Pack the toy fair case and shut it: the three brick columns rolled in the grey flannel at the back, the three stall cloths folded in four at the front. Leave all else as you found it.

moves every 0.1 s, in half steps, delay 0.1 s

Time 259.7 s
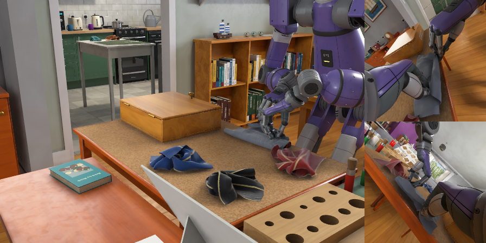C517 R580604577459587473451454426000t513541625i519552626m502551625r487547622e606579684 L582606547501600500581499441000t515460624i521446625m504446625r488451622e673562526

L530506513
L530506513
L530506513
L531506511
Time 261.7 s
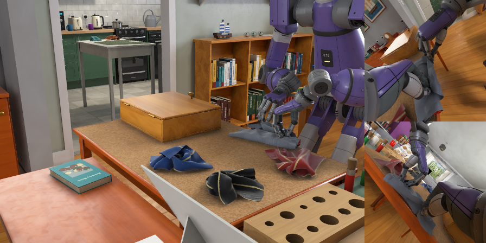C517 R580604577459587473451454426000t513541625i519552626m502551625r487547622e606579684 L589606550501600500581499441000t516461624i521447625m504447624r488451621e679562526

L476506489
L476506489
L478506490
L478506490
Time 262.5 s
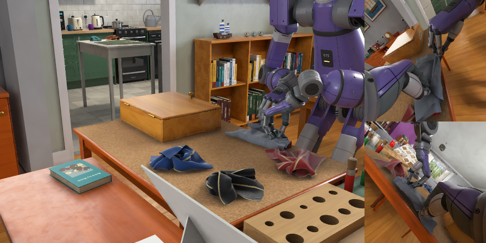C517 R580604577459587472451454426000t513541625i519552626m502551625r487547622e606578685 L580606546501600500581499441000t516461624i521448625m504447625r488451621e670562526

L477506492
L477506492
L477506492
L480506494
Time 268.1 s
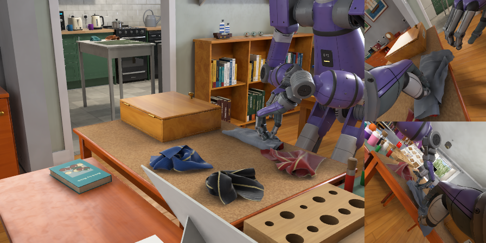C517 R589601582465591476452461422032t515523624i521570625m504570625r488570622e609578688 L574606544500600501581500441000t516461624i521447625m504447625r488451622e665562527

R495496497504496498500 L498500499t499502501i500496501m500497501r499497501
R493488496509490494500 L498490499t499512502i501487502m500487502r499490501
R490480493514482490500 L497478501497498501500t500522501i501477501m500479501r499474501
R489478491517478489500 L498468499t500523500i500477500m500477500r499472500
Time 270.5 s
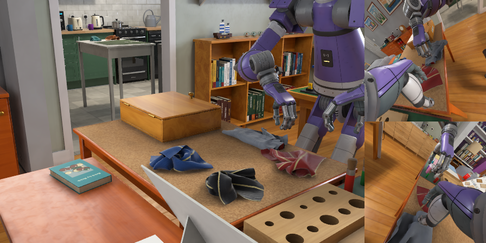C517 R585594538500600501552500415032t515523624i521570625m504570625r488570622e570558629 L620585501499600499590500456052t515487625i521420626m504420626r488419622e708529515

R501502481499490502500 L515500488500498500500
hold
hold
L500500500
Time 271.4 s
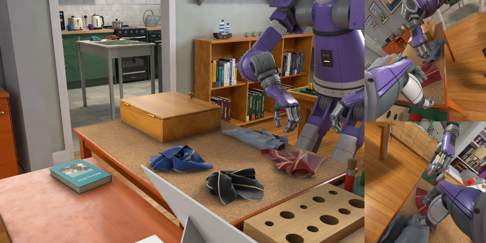C517 R585594536500600500556500417046t521511625i522567626m504576626r488577623e570557627 L622585499499600499590500457052t515487625i521420626m504420626r488419622e710528515

Rt507478497i499495500m501511501r500511501
Rt507479496i499495500m501511501r499511500
Rt507483496i499495500m500511500r498511500
Rt506486495i500494499m500511500r499511499
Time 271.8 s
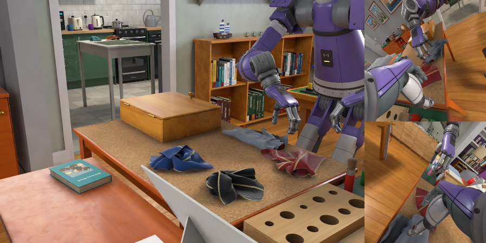C517 R585594536500600500556500417073t529487622i521561626m505590628r487591623e570557627 L622585499499600499590500457052t515487625i521420626m504420626r488419622e710528515

Rt506487494m500511499r499511499
Rt507488494m500511499r499511498
Rt506489494m500511499r499511497
Rt506492495m500511498r499511497
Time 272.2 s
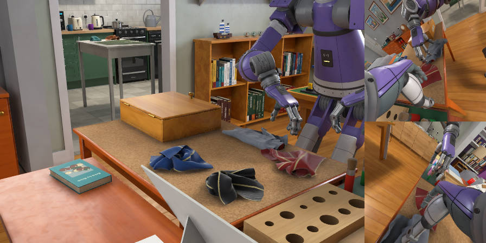C517 R585594536500600500556500417090t537475617i521557625m505604627r486604621e570557627 L622585499499600499590500457052t515487625i521420626m504420626r488419622e710528515

Rt509492493m500511497r499511496
Rt511500497i499490496m499510498r501505499
Rt511495493m500511496r500510495
Rt510496494i499490496m500511496r499510495
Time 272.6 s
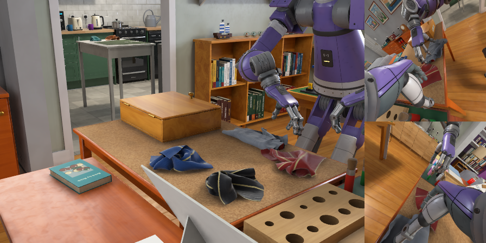C517 R585594536500600500556500417095t549473613i521550622m504617624r486615618e570557627 L622585500499600499590500457052t515487625i521420626m504420626r488419622e710528515

Rt507495494i500493496m500511495r498510495
Rt505497496i500495497m500511495r498510494
Rt508499495i500496497m500511494r499510494
Rt508500496i500497497m500510494r499510493
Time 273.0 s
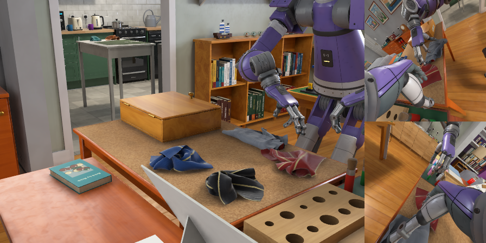C517 R585594536500600500556500417096t558468606i520543618m504631617r484629610e570557627 L622585500499600499590500457052t515487625i521420626m504420626r488419622e710528515

Rt507501497m500510494r499509493
Rt505501498i500497497m500508495r499508494
Rt506501497i499497497m500506496
Rm500505497r500504497
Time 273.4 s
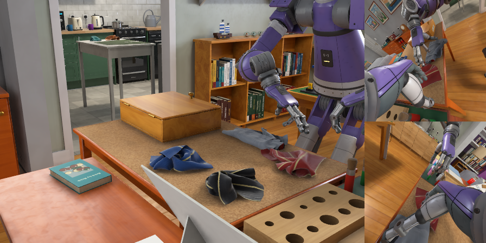C517 R585594536500600500556500417096t567470602i520539615m504642611r483639602e570557627 L622585499499600499590500457052t515487625i521420626m504420626r488419622e710528515

Rt505500497i499498497r500504496
Rt504500498m500503498r500504496
R501500498t505501497i499499497m500503497
R502502497499500502500t507501495i500498497m500503497r500502498
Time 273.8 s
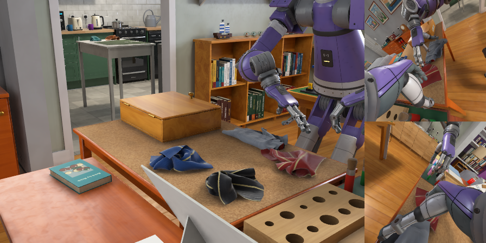C517 R585594536500600500556500417096t573472600i519537611m504646608r483644598e570557627 L622585500500600499590500457052t515487625i521420626m504420626r488419622e710528515

R503502495497500505500t507500494i500498497
R506504492494500508500t504500497i500498497
R507506490493500510500t503501498i500498497m500501500
R508508488491500511500t504501498i500499497
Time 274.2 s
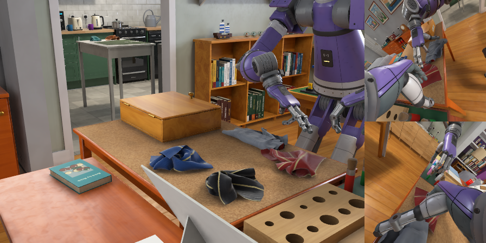C517 R585595534495600497556500417096t579472595i519534607m504648606r483645597e571558627 L622585500500600499590500457052t515487625i521420626m504420626r488419622e710528515

R506508487491500511500t505501497i501499497m500501500
R505508489492500512500i500499497m500502498
R508508488491500513500t507500493i500499497m500503498
R508508488491500513500t509500490i500499497
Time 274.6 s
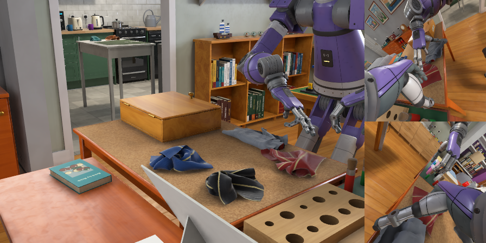C517 R586597531486599491556500417096t586476593i519533603m504651604r483645597e573559627 L622585499500600499590500457052t515487625i521420626m504420626r488419622e710528515

R507506490492500512500t509500489i500499497m500502498
R506504492494500508500t508502491i500499497
R503504492496500507500t506502493i500499497
Rt504501496i500499497m500501499
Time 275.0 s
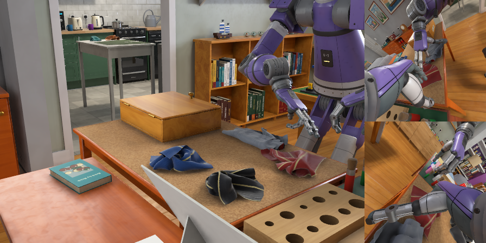C517 R587598529480597486556500417096t596478581i519532600m504653602r483645597e574560627 L622585500499600499590500457052t515487625i521420626m504420626r488419622e710528515

Rt503501497i500499497
Rt503501496i500499497
Rt506502492i500500497
R500500500i500500497
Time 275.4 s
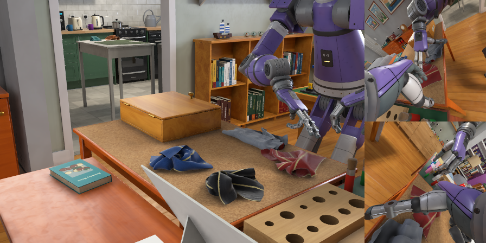C517 R587598529479597486556500417096t601480576i519531596m504654602r483645597e574560627 L622585500499600499590500457052t515487625i521420626m504420626r488419622e710528515

Rt505502494i500500497
Rt506503491i500500497
R499506497499500502500t506503490i500500497
R498512496498500503500t505501489i500500497
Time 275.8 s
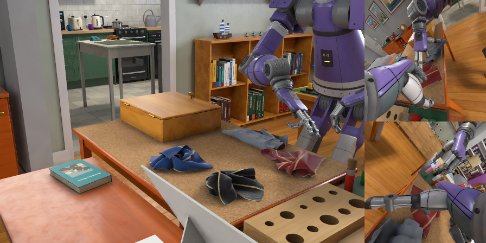C517 R587598529479597486556500417091t609487567i519531592m504654602r483645597e574560627 L622585500499600499590500457052t515487625i521420626m504420626r488419622e710528515

R497520493498500503500t505502489i500500497
R497526491497500505500t505503489i500500497
R496528488497500505500t504503491
R496528488497500505500t504503489
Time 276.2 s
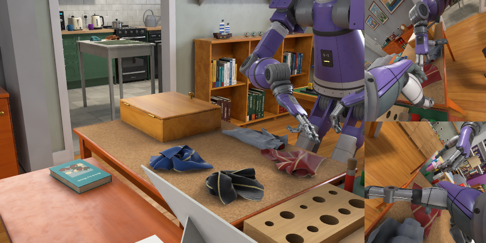C517 R586603527476596484556500417086t616491555i519531588m504654602r483645597e576561627 L622585500500600499590500457052t515487625i521420626m504420626r488419622e710528515

R496528488495500504500t504504488
R498526489494498506500t503504488
R497522491t503504488
R497516493498500503500t502503490
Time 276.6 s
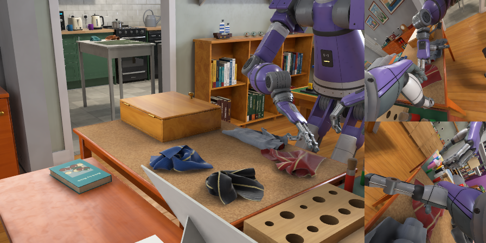C517 R585608524473594481556500417080t620497541i519531588m504654602r483645597e578562626 L622585500500600499590500457052t515487625i521420626m504420626r488419622e710528515

R498510496
Rt501502493
R500500500
hold
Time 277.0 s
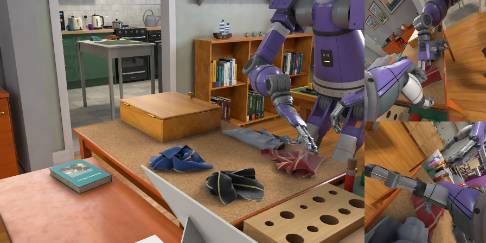C517 R585610524472594480556499417076t622501533i519531588m504654602r483645597e578563625 L622585499500600499590500457052t515487625i521420626m504420626r488419622e710528515

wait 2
Rt500499500
R500500500499500494500
R502502501497498486500
R502504501496498481500
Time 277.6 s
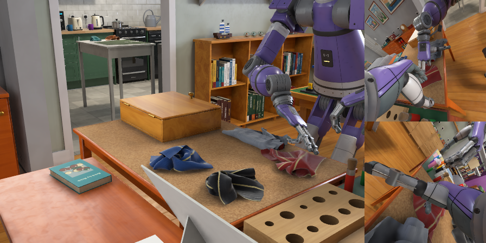C517 R585610524474595480556498417074t623503533i519531588m504654602r483645597e578563626 L622585499499600499590500457052t515487625i521420626m504420626r488419622e710528515

R502506501496498478500
R502506501496498478500
R502506501496496478500
R500504500497496476500
